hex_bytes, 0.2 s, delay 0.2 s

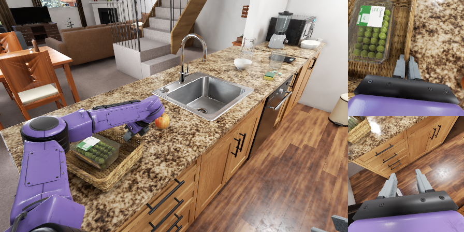R 307 393 178, -27 70 66, 92 0 38, 51. L -197 532 622, -56 81 17, 50 17 85, 12. Camera 1508, 0 56 83, 100 0 0

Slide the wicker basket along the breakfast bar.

80080080080080080075197F8D38E28167FB7BAFFF
